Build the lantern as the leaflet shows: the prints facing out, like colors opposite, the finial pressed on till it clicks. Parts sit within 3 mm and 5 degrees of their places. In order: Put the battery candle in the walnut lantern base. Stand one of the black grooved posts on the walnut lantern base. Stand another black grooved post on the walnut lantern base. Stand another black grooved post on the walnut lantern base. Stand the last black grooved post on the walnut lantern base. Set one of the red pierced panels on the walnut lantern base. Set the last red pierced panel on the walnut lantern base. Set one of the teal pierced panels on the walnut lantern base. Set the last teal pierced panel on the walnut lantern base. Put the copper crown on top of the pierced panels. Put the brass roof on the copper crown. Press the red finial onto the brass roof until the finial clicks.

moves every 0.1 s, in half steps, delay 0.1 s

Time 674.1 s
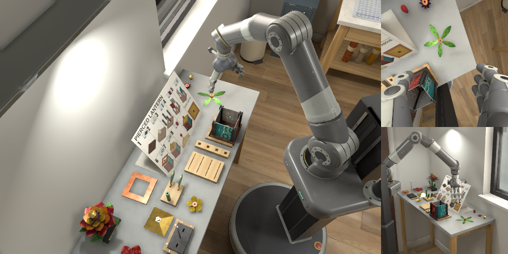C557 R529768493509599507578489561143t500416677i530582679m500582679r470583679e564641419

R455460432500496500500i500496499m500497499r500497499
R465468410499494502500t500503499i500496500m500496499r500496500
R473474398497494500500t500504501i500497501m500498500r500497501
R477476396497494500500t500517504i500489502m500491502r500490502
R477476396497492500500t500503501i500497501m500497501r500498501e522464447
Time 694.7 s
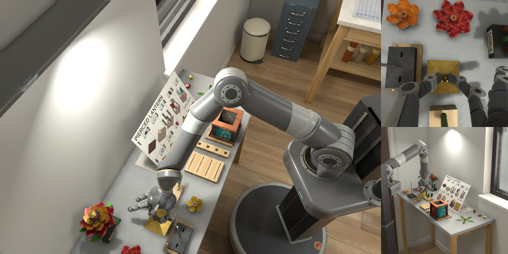C557 R455809335477591465410494543008t500483675i530616664m500515678r470616663e523670394

Rt500524488i500492505m500460477r500492505
R500498500t500518492i500492505m500467483r500492505
R500490500t500513495i500492505m500475489r500492505
R500476500t500512495i500492504m500476489r500492505
R502454501m500477490r500491504
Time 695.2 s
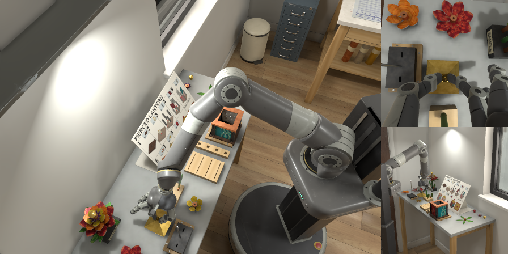C557 R455808335477591465410494543009t500483675i530604672m500515678r470605671e524669394

R503432500r500492504
R504412501t500517493i500497501m500472487r500494503
R506400502500502500500t500520491i500497501m500468483e545438512
R510400517500506500500t500523489i500497501m500464480e555436516
R518408534498512499500t500525487m500460476e560434515
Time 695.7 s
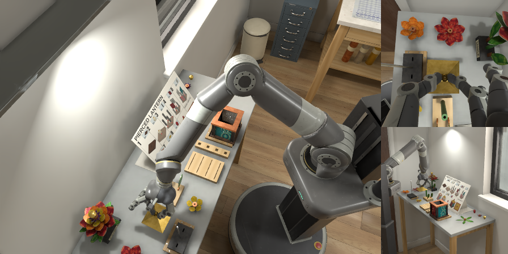C557 R456788335476590465410493544009t500483675i530597676m500515678r470595676e532655395

R529428557498520499500t500528485m500456473
R536448574500526500500t500529484m500455471
R542468586500530500500t500529485
R543482591498532499500
R544488594501534498500
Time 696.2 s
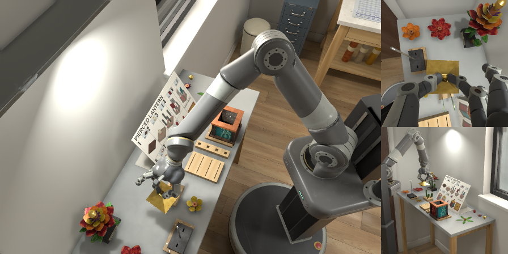C557 R464770352469590470421493562008t500483675i530595676m500515678r470594676e550638398

R544488594501534498500
R546488591500532500500
R550490593500532500500
R551492592501534498500
R553494588501534498500
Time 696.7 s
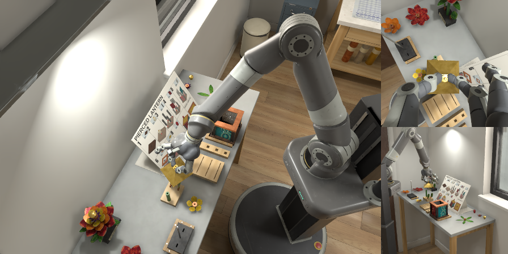C557 R477767378461590482445493583008t500483675i530595676m500515678r470594676e566629401

R555494585500534500500
R560496586502534501500
R561498587503536500500
R562500582501534498500
R564502579501534498500
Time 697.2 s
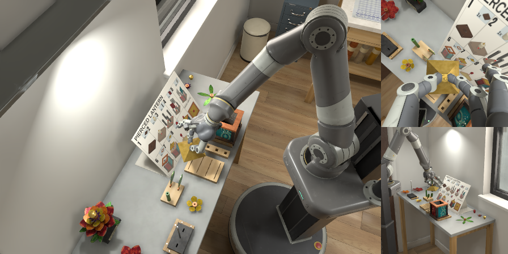C557 R493766403457590496476493597008t500483675i530595676m500515678r470594676e580623400

R569504580501534498500
R570506578500534500500
R569506575500534500500
R570506574503534500500
R570506574503534500500
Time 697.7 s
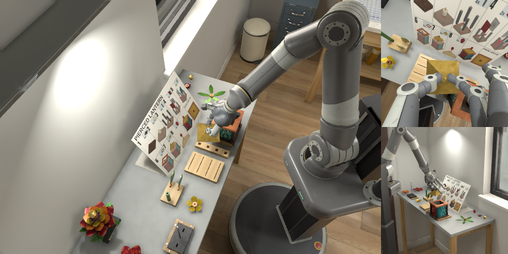C557 R512767425458590510508493599008t500483675i530595676m500515678r470594676e590621401

R572508572501534498500
R569508573501532498500
R557510565501526498500
R544514553501518498500
R525518534
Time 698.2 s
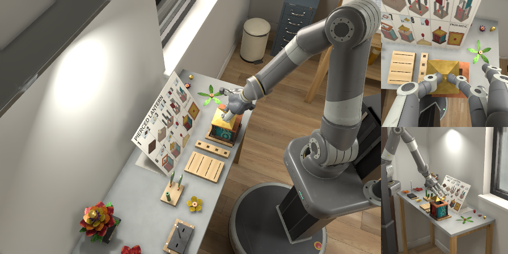C557 R530770444463590523537492592008t500483675i530595676m500515678r470594676e595621403

R510516517
R503508507
R502502501
hold
hold
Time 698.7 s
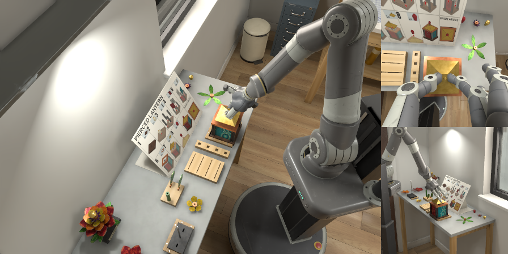C557 R534773450464590524541492591008t500483675i530595676m500515678r470594676e596623407

hold
R498502499
R498506499501502498500
R500508500
R500510500
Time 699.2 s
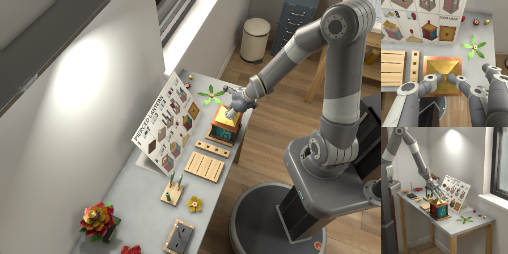C557 R534774450465590525541491591008t500483675i530595676m500515678r470594676e594623407

R500510500
R500510500
R501510498
hold
R500500500 B500500500
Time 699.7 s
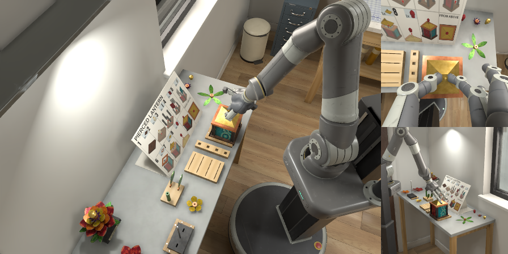C557 R534776450465590525541491591008t500484675i530595676m500515678r470594676e593624410

hold
hold
hold
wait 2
R500498500t500516493m500472486
R500496500t500502499m500497499
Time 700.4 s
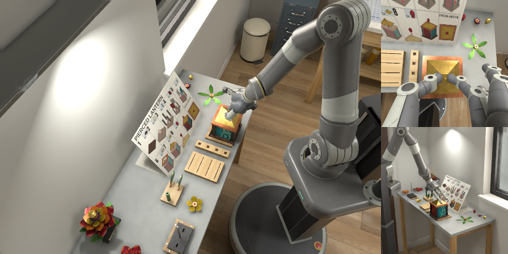C557 R534776450465590525541491591008t500483675i530595676m500515678r470594676e593624409

Rt500499500m500501500
Rt500498500m500502500
Rt500497500m500502500
Rt500493500i500507497m500507499r500507497
R500494500t500490500i500518490m500509499r500519490
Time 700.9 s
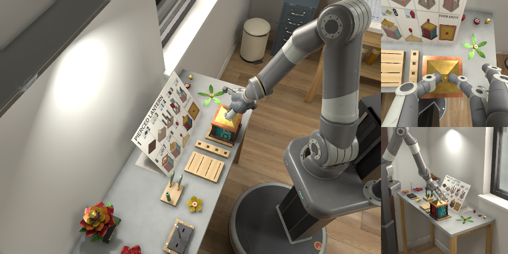C557 R534776450465590525541491591015t500480675i530595676m500519678r470594676e593624409

R500486500t500493501i500520488m500506500r500523486
R500476500i500518488r500519487
R500468500i500514490r500513490
R500462500i500510492r500509493
R500464500i500506495
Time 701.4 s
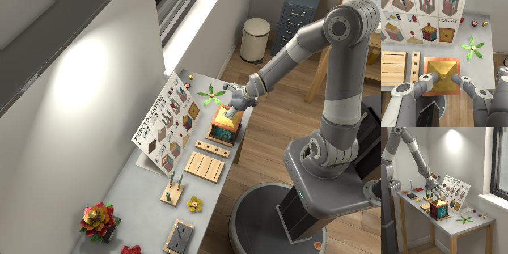C557 R534770450465590525541491591030t500472676i530621661m500526678r470620661e595621404

R500478500
Ri500504496r500501499
hold
R500500500
Rt500497500i500501500m500503500r500494505
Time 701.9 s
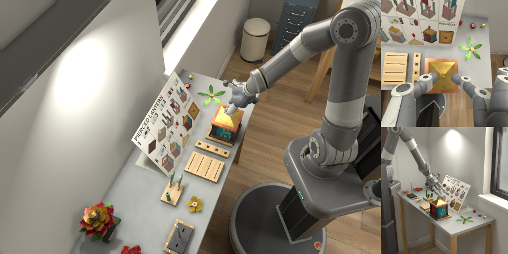C557 R534766450465590525541491591030t500472676i530622660m500526678r470624657e597619399

Ri500492507r500485512
Ri500488509r500483513
Ri500483512r500483512
Ri500482511r500482511
Ri500482510r500482510
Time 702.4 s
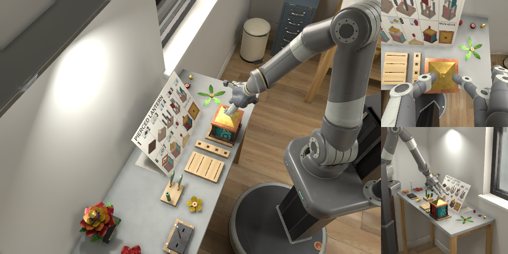C557 R534766450465590525541491591036t500469676i530608670m500529678r470606671e597619399

Ri500481509r500481509
Ri500481508r500481508
Ri500480507r500480507
Ri500480506r500480506
Ri500480505r500480505
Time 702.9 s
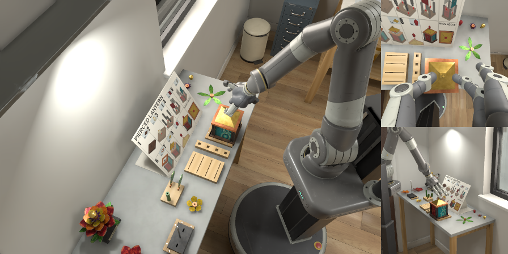C557 R534766450465590525541491591036t500469676i530580683m500529678r470578684e597619399

Ri500483503r500480504
Ri500487502r500479503
Ri500491500r500479502
R494494505i500493500r500479501
R488486514i500494499r500479499
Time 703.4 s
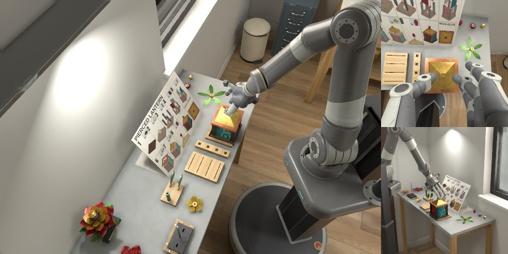C557 R534766450465590525541491591036t500469676i530558687m500529678r470548689e597619399

R477484530500498500500i500494499r500480498
R466488549500496503500i500494499r500480497
R461502570501492506500i500493499r500480496
R459516586500486507500i500494499r500480495
R457522592501484508500i500494498r500482494
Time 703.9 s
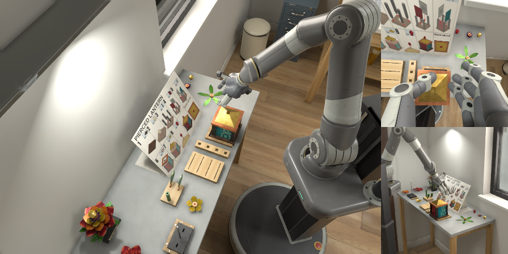C557 R525764463462589523537491593036t500469676i530548685m500529678r470517686e596622406

R456524594501484508500i500494498r500486495
R453528592502484511500i500494498r500490495
R453534589502486511500i500494498r500493496
R450544585500486510500i500494498r500495496
R448550578500484510500i500494497r500495496
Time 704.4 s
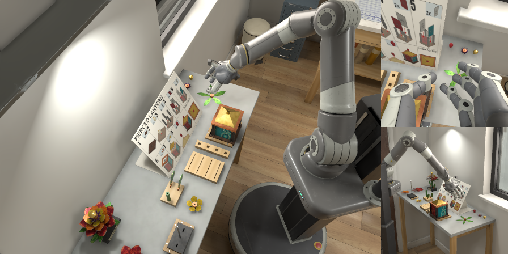C557 R512772488452586517523494597036t500469676i530539682m500529678r470499679e600639432

R447558573502486511500i500495497r500495496
R446562567502486511500i500495497r500495496
R445568561500486510500i500496498r500496496
R443570560501488508500r500496496e488620555
R444570559501488508500r500496496e482626546
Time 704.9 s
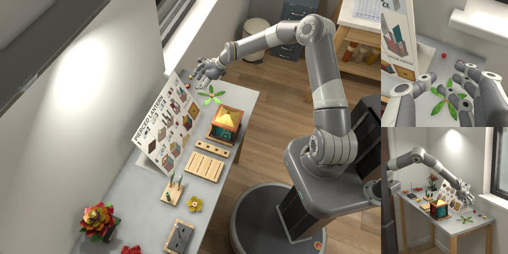C557 R497789507443582509509496599036t500469676i530531678m500529678r470492672e599668453

R448568554500488510500r500497495e474622533
R453558543501490508500r500497495
R456544528503492507500r500497495
R454530500r500496495
R451520476500500503500r500496495
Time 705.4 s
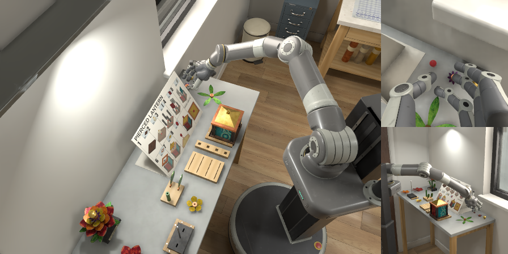C557 R484805519438578503499496600036t500469676i530531678m500529678r470487665e591698461

R445512459r500496495
R448514456r500497495
R463514469r500498495
R481514485r500498495
R495508494r500498495
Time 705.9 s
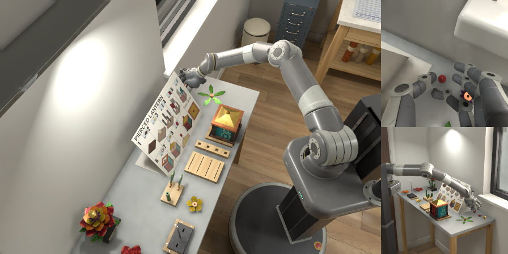C557 R472809510437578503500496600036t500469676i530531678m500529678r470482657e582701459

Rr500498494
Rr500498494
Rr500498494
Rr500498494
Rr500498494
Rr500499494
Rr500499494
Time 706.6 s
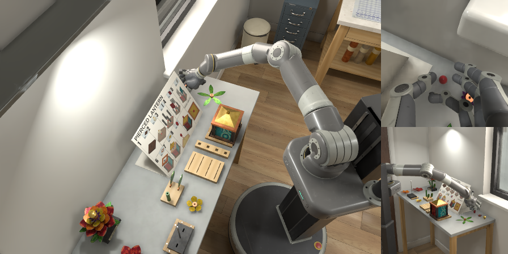C557 R472810510437577503500496600036t500469676i530531678m500529678r470477645e581701459

Rr500499494
R501506498r500499494
R501514498r500499494
R501524498r500500494
R501528498r500500494
R501524498
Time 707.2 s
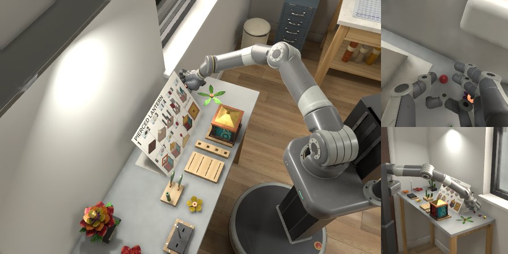C557 R472813509437577503500496600036t500469676i530531678m500529678r470476634e581703459

R500516500
R500508500r500500499
hold
hold
hold
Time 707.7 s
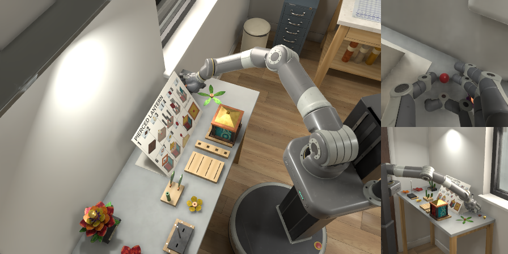C557 R472817509437577503500496600036t500469676i530531678m500529678r470476630e581707459

Rt500508500m500490500
hold
hold
hold
Rt500503499m500497499
Rt500504499m500495499
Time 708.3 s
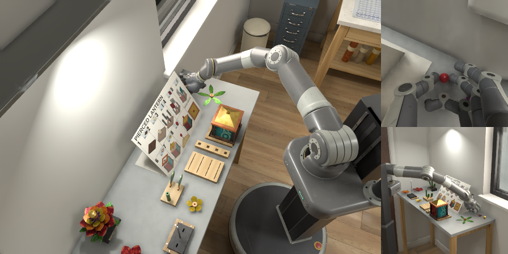C557 R472817509437577503500496600021t500476676i530531678m500521679r470476630e581707459

Rt500505499m500493498
Rt500506499m500492498
Rt500506498m500490497
Rt500506498m500489497
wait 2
R503490502
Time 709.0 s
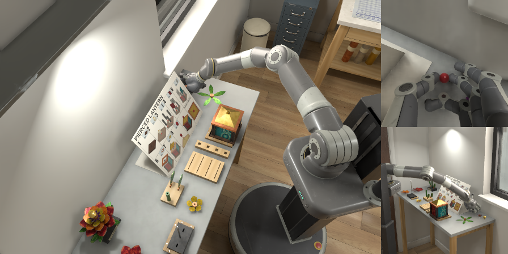C557 R472817509437577503500496600019t500477676i530531678m500519679r470476630e581707459

R509482504
R529476515
R546474525
R560468532
R565464526
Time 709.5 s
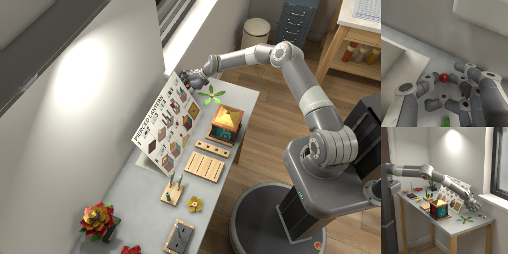C557 R478812513437577504500495600019t500477676i530531678m500519679r470476630e586703460

R557452503
R546444473e556436497
R540432453e556420490
R541424441e553408481
R541420438e551406472
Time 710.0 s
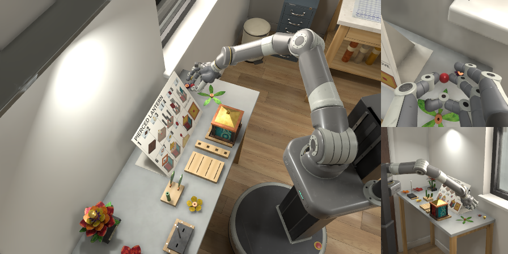C557 R492798510437577504500495600019t500477676i530531678m500519679r470476630e601687460

R541422438498502499500
R538430441
R536436445e529422459
R535442446e510416451
R536450445e497414444
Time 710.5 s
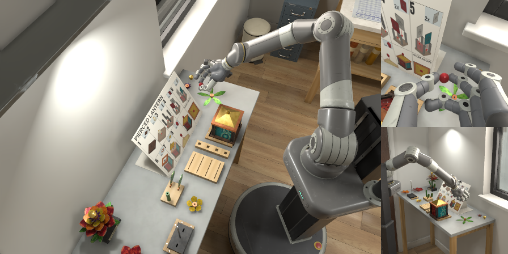C557 R504778494437578505502495600019t500477676i530530678m500519679r470476630e613662450

R536456445499500502500e492420441
R540464443499502502500e492426438
R544470438e490430437
R547476433e490434434
R554482423498500499500e489438429
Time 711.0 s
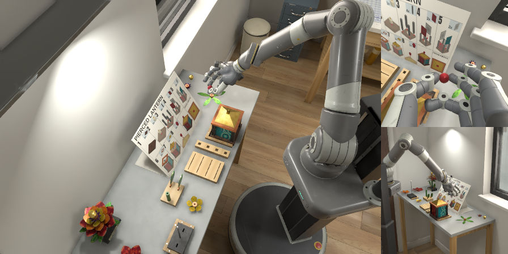C557 R515767478437577505503495600019t500477676i530530678m500519679r470476630e612640433

R558488416498502499500e489442424
R558490416e487448428
R553496425e483458437
R540506443500500500500e485476458
R529516462e488492482
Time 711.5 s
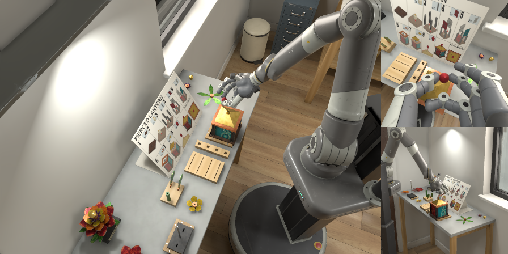C557 R530763456437577506504495600019t500477676i530530678m500519679r470476630e609625414

R518522478e490502503
R507520490e492508514
R501512496
R501504498498500499500
hold
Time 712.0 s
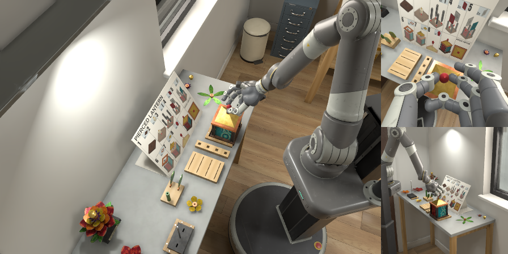C557 R535767450437577506504495600019t500477676i530530678m500519679r470476630e607625413

hold
hold
Rt500508497i500553501m500487495r500529537
Rt500520492i500587485m500470486r500604551
Rt500530485i500572487m500455473r500633530
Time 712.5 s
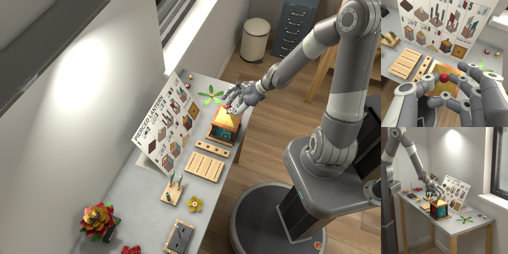C557 R535768450437578506504496600018t500477676i530554683m500519679r470486650e607625413

Rt500532484i500531489m500453471r500603505
Ri500498501r500545489
Ri500492505r500505498
Ri500492504r500495502
Ri500493503
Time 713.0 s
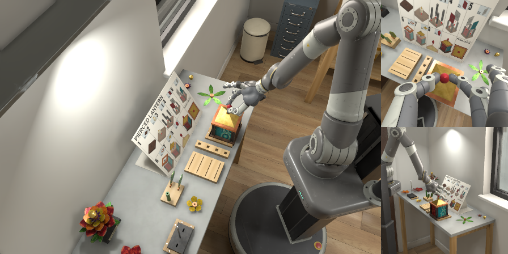C557 R535768450437578506504496600016t500479675i530602673m500518678r470600674e607625413

Ri500495502r500496502
hold
hold
R500502500
R499506502
R499510502
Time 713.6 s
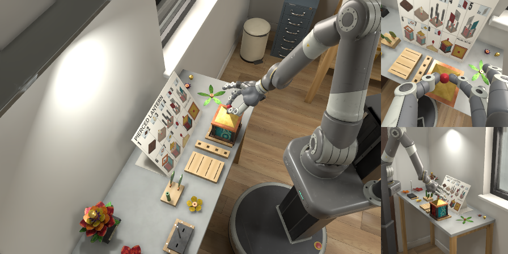C557 R535768450437578506505496600016t500479675i530596676m500518678r470595676e607625414

R499510502e490506508
R500510500e487504505
R498510499e490506508
R500510500e493506510
R500506500
